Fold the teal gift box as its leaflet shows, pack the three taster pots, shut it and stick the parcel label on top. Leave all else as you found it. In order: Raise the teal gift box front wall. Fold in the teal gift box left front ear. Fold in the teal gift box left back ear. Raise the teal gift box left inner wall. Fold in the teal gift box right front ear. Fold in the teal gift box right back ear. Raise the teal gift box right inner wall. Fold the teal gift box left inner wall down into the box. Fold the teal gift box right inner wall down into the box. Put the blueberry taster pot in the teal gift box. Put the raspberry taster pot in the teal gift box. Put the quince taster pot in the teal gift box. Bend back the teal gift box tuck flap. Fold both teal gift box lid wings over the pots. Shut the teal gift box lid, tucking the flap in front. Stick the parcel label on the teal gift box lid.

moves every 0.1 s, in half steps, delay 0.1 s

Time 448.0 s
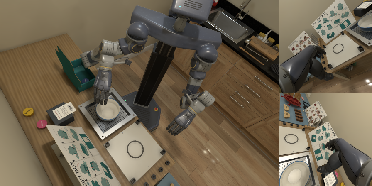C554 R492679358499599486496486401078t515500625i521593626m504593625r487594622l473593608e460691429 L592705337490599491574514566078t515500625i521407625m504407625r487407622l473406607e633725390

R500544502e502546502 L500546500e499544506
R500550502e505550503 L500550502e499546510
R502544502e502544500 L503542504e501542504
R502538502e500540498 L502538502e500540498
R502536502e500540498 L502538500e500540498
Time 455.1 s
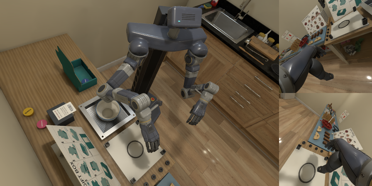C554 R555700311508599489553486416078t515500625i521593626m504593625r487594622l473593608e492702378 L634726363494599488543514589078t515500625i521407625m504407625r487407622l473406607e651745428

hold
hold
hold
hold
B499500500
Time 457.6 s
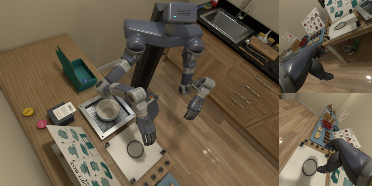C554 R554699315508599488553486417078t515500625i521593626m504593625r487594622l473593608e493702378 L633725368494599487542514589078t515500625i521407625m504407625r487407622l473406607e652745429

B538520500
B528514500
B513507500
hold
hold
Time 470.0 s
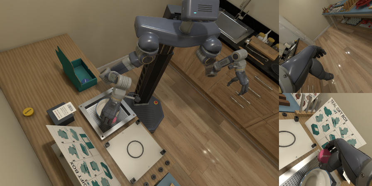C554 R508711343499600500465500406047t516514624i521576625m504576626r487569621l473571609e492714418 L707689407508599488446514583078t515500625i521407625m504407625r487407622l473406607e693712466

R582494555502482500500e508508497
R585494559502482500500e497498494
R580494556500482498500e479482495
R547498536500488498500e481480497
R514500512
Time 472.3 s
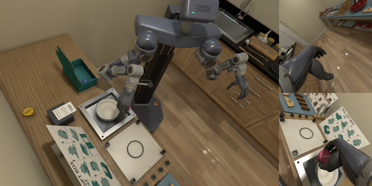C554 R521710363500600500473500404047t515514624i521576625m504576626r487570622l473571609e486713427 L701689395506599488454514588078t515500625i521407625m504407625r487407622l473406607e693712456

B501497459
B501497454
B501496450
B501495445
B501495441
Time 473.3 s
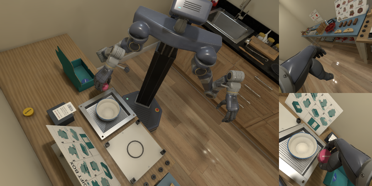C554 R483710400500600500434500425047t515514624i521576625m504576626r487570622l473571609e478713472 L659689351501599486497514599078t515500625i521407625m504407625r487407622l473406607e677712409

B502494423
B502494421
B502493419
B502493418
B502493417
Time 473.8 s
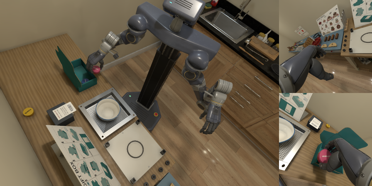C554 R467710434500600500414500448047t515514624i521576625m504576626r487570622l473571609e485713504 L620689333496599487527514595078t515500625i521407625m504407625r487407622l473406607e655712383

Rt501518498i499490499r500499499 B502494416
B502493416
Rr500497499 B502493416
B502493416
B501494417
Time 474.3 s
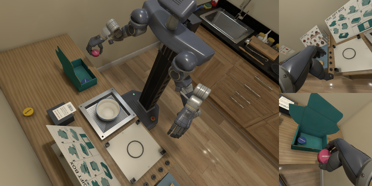C554 R463710472500600500402500479047t515514625i521576626m504576626r487568621l473571609e502713533 L576689328492599489556514582078t515500625i521407625m504407625r487407622l473406607e625712364

R502500502502500500500 B502494418
R502498502 B502494419
B502494421
B502494423
B502494425
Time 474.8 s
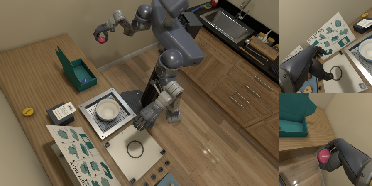C554 R470710509500600500400500510047t515513625i521576626m504576626r487568621l473571609e526712555 L534689337489599491578514560078t515500625i521407625m504407625r487407622l473406607e592712356

B502494428
B502494431
B501495435
B501495438
B502495442
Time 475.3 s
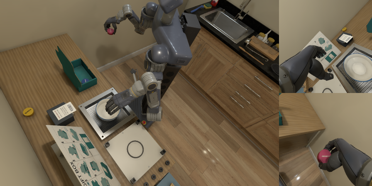C554 R485710537500600500406500535047t515513625i521576626m504576626r487568621l473571609e551712566 L502689354487599495592514538078t515500625i521407625m504407625r487407622l473406607e563712357

B502496445
B501496450
B501496454
B501497459
B501498464
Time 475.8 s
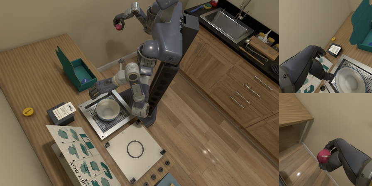C554 R500710554500600500415500552047t515513625i521576626m504576626r487568621l473571609e570712571 L482689372486599497597514520078t515500625i521407625m504407625r487407622l473406607e542712363

B501498469
B501498474
B500498479
B500498485
Rt500519497r501499500 B500499490
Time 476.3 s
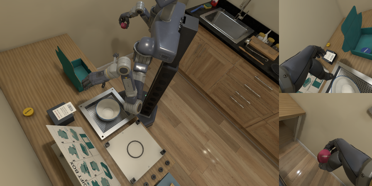C554 R509710561500600500420500560047t515513625i521576626m504576626r487568621l473571609e580712571 L474689381486599498598514511078t515500625i521407625m504407625r487407622l473406607e533712367

hold
hold
hold
hold
hold
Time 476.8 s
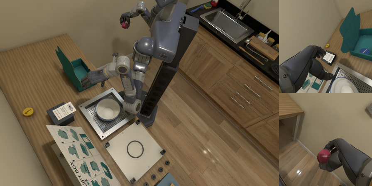C554 R510710562500600500420500561047t515514624i521576626m504576626r488569621l473571609e581712571 L473689382486599499599514510078t515500625i521407625m504407625r487407622l473406607e532712368

R457504494500492500500e479468537 L464512485500498500500t500499500i500501500r500503500l500502501
R414508488500486500500e453438567 L423524468500496500500t501496500i500503500m500502500
R397510484500484500500e431448556 L407534466500496500500t500498500m500503500
R396510480500482500500e420472531 L407538466500496500500t500497500i500503500m500502500
R399510474500480502500e417482515 L409540470498494502500t500493500i500505500m500503500
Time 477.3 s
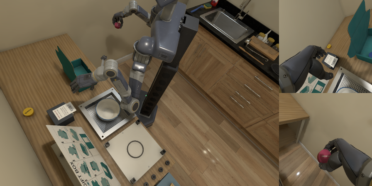C554 R489713558501600500414501550047t515514624i521576626m504576626r488569621l473571609e567702582 L454696375487599499598513513072t515497625i521410625m504409625r487409622l473407608e528713370

R405510467500478502500e422484507 L412540474498492502500t500499500i499500500m500501500
R409510458500476502500e423486499 L412544478498488502500t500502500i500498500
R414512447500476502500e424486492 L413548482498488502500
R422512434500474502500e425498480 L414552488500488502500
R431512425500472502500 L412552490500486502500
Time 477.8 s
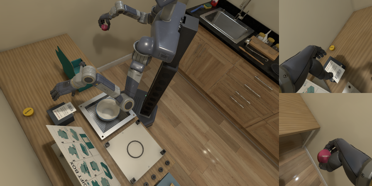C554 R464716545501600501404501529047t515514624i521576626m504576626r488569621l473571609e545698581 L430709369487599497596513523071t515496625i521410625m504410625r487409622l473408608e519713372

R444512415498472502500 L412552490498484502500
R457510409498472502500 L412552490498484502500
R468510403500472502500 L412550492498484502500
R474510401500472502500e443492469 L412548492500482502500e447478507
R480510400500474500500e445490467 L412548490500482502500
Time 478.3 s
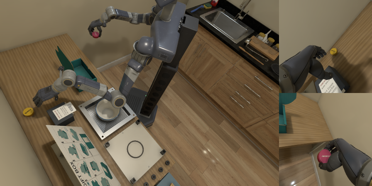C554 R452720519500600501400500503047t515514624i521576626m504576626r488569621l473571609e528697573 L405724366488599495592513537071t515496625i521410625m504410625r487409622l473408608e506710375

R484510399498474500500e446492461 L412548488498484502500
R486510399498474502500e450492458 L413546486498486502500
R488508399500474502500e451492454 L417546483498486502500
R488508399500474500500e450490448 L429552486500488502500
R486508399498474500500e454490446 L444554488500492502500
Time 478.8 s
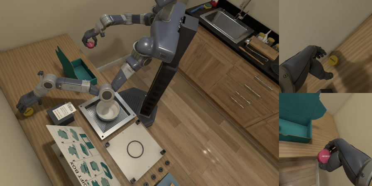C554 R447723491501600501403501478047t515514624i521576626m504576626r488569621l473571609e513695560 L382738362489599493586513549071t515496625i521410625m504410625r487409622l473408608e489700380

R488508399498474500500e456488444 L471534494
R490510398498472502500e460488441 L492508499
R494510398498472502500e463488438
R494510400498474502500e467488434
R490512400498476500500e470488429
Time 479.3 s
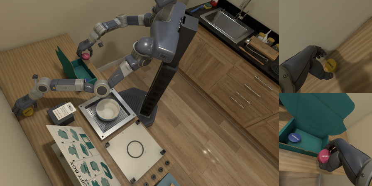C554 R444726462500600500412500453047t515514624i521576626m504576626r488569621l473571609e502691543 L377743360488599493585514550071t515496625i521410625m504410625r487409622l473408608e485698383

R487516403500478500500e473486425
R482522412500478502500e479488424
R479526424498482502500e487492433
R488516457498490500500i499489498r499499500 L505498503
R497504490
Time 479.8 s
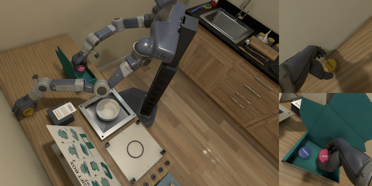C554 R439732440501600501421501438047t515514624i521576626m504576626r488569622l473571609e497688525 L377743360488599493585514550071t515496625i521410625m504410625r487409622l473408608e485698383

R501498504498500502500
hold
hold
hold
hold
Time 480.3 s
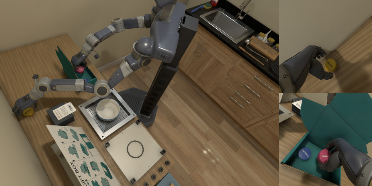C554 R439732440500600500421500438047t515514624i521576626m503576626r487568622l473571609e497689525 L377743360488599493585514550071t515496625i521410625m504410625r487409622l473408608e485698383

R503498504 L502496502
hold
R505496503r501500500
hold
hold
hold
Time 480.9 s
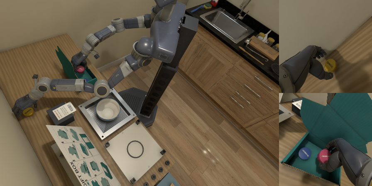C554 R439732440500600500421500438047t515514624i521576626m503576626r487569622l473571609e497689526 L377743361488599493585514550071t515496625i521410625m504410625r487409622l473408608e485698383

R502520500
R504544499
R504554501
R502554502
R504550501
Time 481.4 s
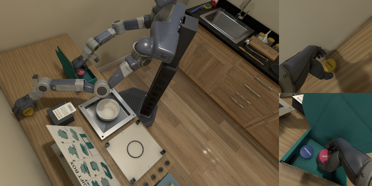C554 R439743440500600500421500438047t515514624i521576626m503576626r487569622l473571609e500694525 L377743361488599493585514550071t515496625i521410625m504410625r487409622l473408608e485698383

R504544501
R504534501
R502524502e501502494
R502512502
hold
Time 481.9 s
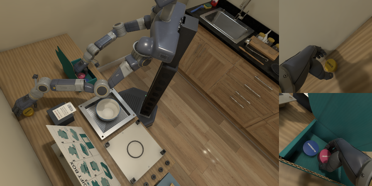C554 R439752440500600500421500438047t515514624i521575626m503576625r488569622l473571609e501696524 L377743361488599493585514550071t515496625i521410625m504410625r487409622l473408608e485698383

hold
L502516502
L504534501
L504542501
L504538499
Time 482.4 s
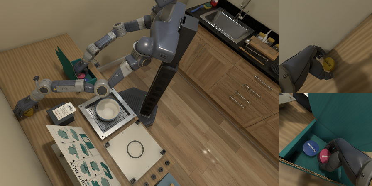C554 R439752440500600500421500438047t515514624i521575626m503576625r488569622l473571609e501696524 L378749361488599493585514550071t515496625i521410625m504410625r487409622l473408608e485699384

L504522501
hold
L502500502
hold
Lt501500500
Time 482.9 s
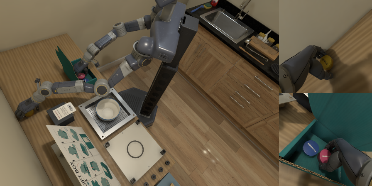C554 R440752440500600500421500438047t515514624i521575626m503576625r488569622l473571609e501696524 L378752360488599493585514550072t514497624i521410625m504410625r487409622l473408608e485700385

Rt499514498i500492499m501494499 Lt501496500i500505500m500504500r500504500l500504501
Rt500505500i500497500m500498500 Li500506500m500505500r500505500l500505501
R502496502t500499500i500501500m500501500r500501500l500501500 Lt501495500i500506500m500505500r500505500l500506501
R502486502t500498500i500502500m500502500r500503500l500503500 Lt500495500i500506500m500505500r500505500l500505500
R502470500t500497500i500503500m500503500r500504500l500504500 Lt500495500i500505500m500505500r500505500l500505500
R502450500t500496500i500504500m500504500r500505500l500505500 Lt500495500i500505500m500505500r500505500l500504500
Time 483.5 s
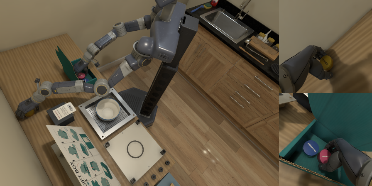C554 R440750440500600500421500438052t515511625i521578626m504578626r488571622l473573609e501695524 L378752361488599493585514550061t515493624i521418625m504417625r487417622l473416609e485700385

R502434502t500490500i500512500m500512500r500517500l500517499 Lt500495500i500505500m500505500r500505500l500504500
R504426514500502500500t500490500i500514500m500514500r500517501l500518498 Lt500495500i500505500m500505500r500505500l500504500
R506428529500504500500t500494500r500515500l500512498e490474530 Lt500495500i500505500m500505500r500505500l499504500
R510444557498506502500m500504499e501488554 Lt500498500i499500500m501500500r500505500l499505500
R516462585498508502500l500501500e516506572 Lt501491500i500502500m500501500
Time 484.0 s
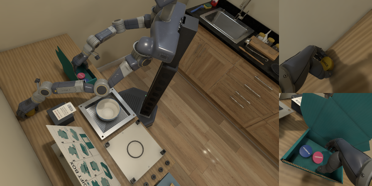C554 R440731447499600499419499441078t515500625i521593626m503593626r487592622l473593608e499690532 L378752360488599493585514550051t515490624i521424625m504423625r487425622l472424609e485700385

R520478600498508500500l500501500e527514581 Lt501484498i500506499m500502499l500502500
R520486604498508502500l500502499e536518582 Lt501481498i500509499m500504499
R520492604498510502500e545522579 Lt501484498m500505499
R521496606498510502500e553522573 Lt501483498i499512499m500508499r500503500l500502500
R521498606500510502500e558520569 Li499512498
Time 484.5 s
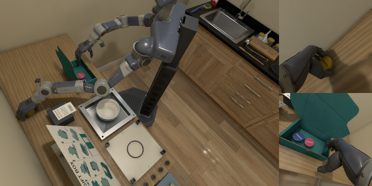C554 R445728472496600497415496448078t515500625i521593626m503593625r487593622l473592608e511696555 L378752361488599493585514550049t515486624i521423626m504422625r487427622l472426609e485700385

R521498606500510502500l499503499e561518564
R521496606498510502500e565518560 Lt501482497
R521496606499510504500e570516555 L504494501
R518494604499510504500 L504476501
R520494604499510504500 L505452505
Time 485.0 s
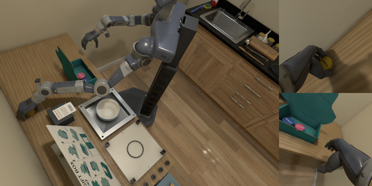C554 R450727502492600497410492456078t515500625i521593626m503593625r487593622l473595607e530701571 L378752361488599493585513550049t515487624i521424625m503423626r487430622l472427609e485700385

R521494606499510504500 L510432515498504500500
R521494606499510504500e573506532 L518422528500506500500
R520494604499510504500e570502527 L524420545500508500500
R519496594499508504500e563504518 L530418556500510500500
R512498557498504502500e536502509 L531420564500510500500
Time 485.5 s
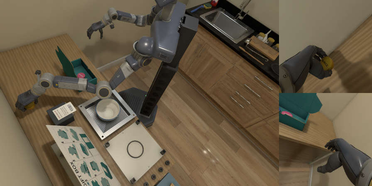C554 R454725530488599496407487465078t515500625i521593626m503593625r487593622l473595607e551704579 L382733368488599493588514546049t515487624i521424625m503423626r487430622l472427609e489701381

R505500520 L530426569500510500500t500482497i500510498
L524430573500510500500e492490499
L521430576502510500500e482482502
R502498500 L515430581502508500500e473478510
L510434585500506498500e466474517
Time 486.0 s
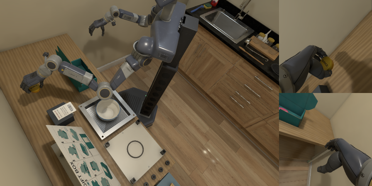C554 R455725535487599495407486466078t515500625i521593626m503593625r487593622l473595607e552704579 L388713388486599495591515538049t515487624i521424625m503423626r487430622l472427609e487699381

L506440588e459470526
L502446591e458470532
L499454595e457468540
L499460597500498500500e458468546
L500468599500496500500e461470552
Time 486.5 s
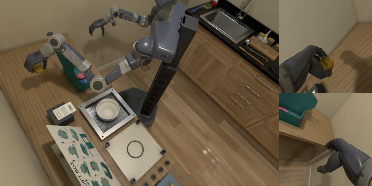C554 R455725535487599495407486466078t515500625i521593626m503593625r487593622l473595607e552704579 L388699413487599494592514536049t515487624i521424625m503423626r487430622l472427609e476691391

L502476601500494500500e464474560
L508482602500494500500e468478563
L514490603500492500500e475482564
L522498600502492502500e479486566
L532504597500492500500e487492564
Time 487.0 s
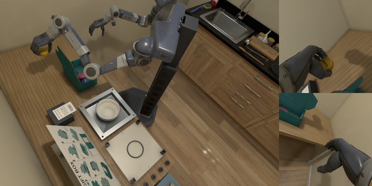C554 R455725535487599495407486466078t515500625i521593626m503593625r487593622l473595607e552704579 L390694441487599494590514542049t515487624i521424625m503423626r487430622l472427609e468686408

L541512593500490500500e493500564
L550520586500490500500e498508559
L559532575500490500500e505518550
L567540563500490500500e512526541
L574550542500490500500e518536526
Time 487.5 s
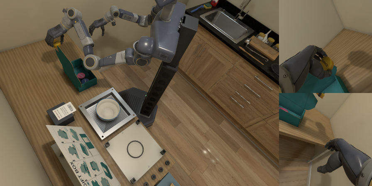C554 R455725535487599495407486466078t515500625i521593626m503593625r487593622l473595607e552704579 L403700465488599492585514550049t515487624i521424625m503423626r487430622l472427609e468689422

L575556520500490500500
L570564494502488498500
L563568471502488498500
L550570451500488500500
L538568440500490500500
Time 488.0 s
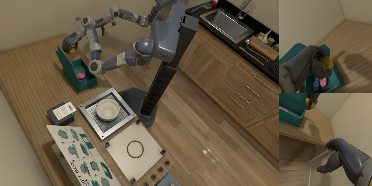C554 R455725535487599495407486466078t515500625i521593626m503593625r487593622l473595607e552704579 L422718466489599492579514559049t515487624i521424625m503423626r487430622l472427609e478705418

L526564438500492498500e542544450
L516558443500494498500e536532457
L508534467500496500500
L503510490
hold
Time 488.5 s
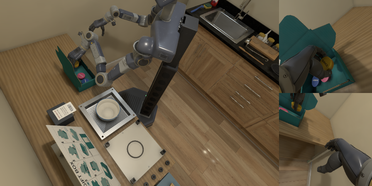C554 R455725535487599495407486466078t515500625i521593626m503593625r487593622l473595607e552704579 L427732453489599491576514564049t515487624i521424625m503423626r487430622l472427609e486713409

hold
hold
hold
R501498496 L502498498
hold
L502498498
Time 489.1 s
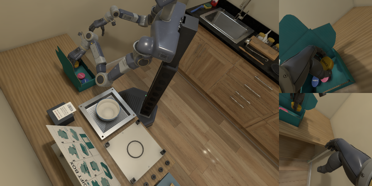C554 R455725535487599495407486466078t515500625i521593626m503593625r487593622l473595607e552704579 L426732453489599491576514564049t515487624i521424625m503423626r487430622l472427609e486713409

hold
hold
L502520498
L500544498
L502554498
L502554498
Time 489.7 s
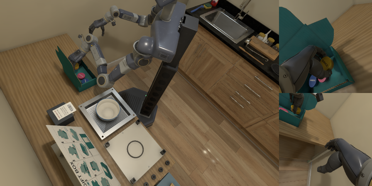C554 R455725535487599495407486466078t515500625i521593626m503593625r487593622l473595607e552704579 L426740453490599491576514564049t515487624i521424625m503423626r487430622l472427609e490716409

L502550498
L502544500t500482498m501507498
L502534500e506504499
L502526500
L502512498
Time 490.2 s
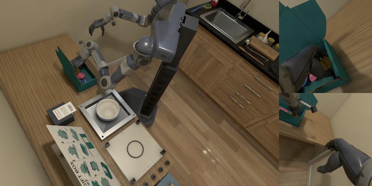C554 R455725535487599495407486466078t515500625i521593626m503593625r487593622l473595607e552704579 L426751453489599491576514564049t514487624i521424625m504423625r487430622l472427609e493718409

hold
hold
hold
Lt501490499i499505499m500504499
L500498500t501500500i500500501m500501500
L502488500t500502500i500499500m500499500r500498500l500498500
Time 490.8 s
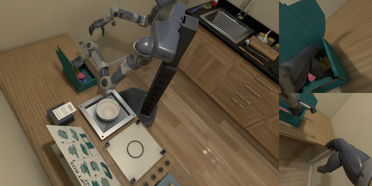C554 R455725535487599495407486466078t515500625i521593626m503593625r487593622l473595607e552704579 L426751452490599491576514564050t514488624i521423625m504423625r487430622l472427609e493718409

L502474500t500502500i500498500m500497500r500497500l500497500
L502456498t500503500i500496500m500496500r500495500l500495500
L502440500t500506500i500491500m500492500r500488500l500488500
L503428506t500510500i500486500m500487500r500484501l500483499
L502422514498502500500t501508500r500485500e461468511
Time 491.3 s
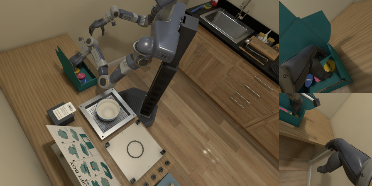C554 R455725535487599495407486466078t515500625i521593626m503593625r487593622l473595607e552704579 L426738453489599491576514564068t514496624i521413626m504413626r487416622l472413609e489715410

L503422534500508500500t501504500r500490499e454462520
L501424550500514500500l500497499
L492426560500518500500
L480426557500520500500
L462426544500520500500
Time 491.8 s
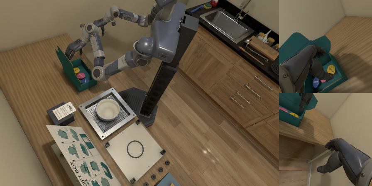C554 R455725535487599495407486466078t515500625i521593626m503593625r487593622l473595607e552704579 L424718466488599492583514553078t515500624i521407626m504407625r487407621l472405607e477704418

L449428525500522500500
L439432500500524500500e469448492
L438440474502524500500
L452452444502524502500
L473462421500522502500
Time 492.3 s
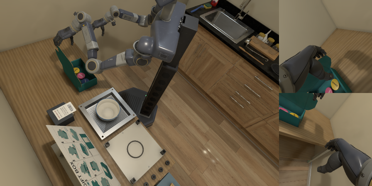C554 R455725535487599495407486466078t515500625i521593626m503593625r487593622l473595607e552704579 L409701464487599495593514533078t515500624i521407626m504407625r487406621l472405607e470693414

L502474409500518500500
L525484406500516500500e529520419
L544492409500514502500
L555496414500512500500
L561498417500510500500
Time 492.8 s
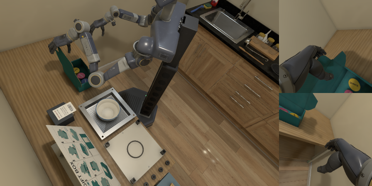C554 R455725535487599495407486466078t515500625i521593626m503593625r487593622l473595607e552704579 L416696440486599497597515519078t515500624i521407626m504407625r487406621l472405607e480699394

L561500419500510500500
L561502417500510498500e563530447
L559502415500512498500e568528450
L551504414500512498500e571530458
L543506415500512500500e570528468
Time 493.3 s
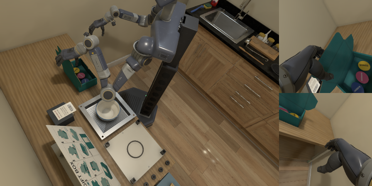C554 R455725535487599495407486466078t515500625i521593626m503593625r487593622l473595607e552704579 L432697416486599499599514508078t515500624i521407626m504407625r487406621l472405607e499709380

L532508413500512500500e569526474
L523510416500512500500e560520482
L513506448500508498500
L506502483
L502498498
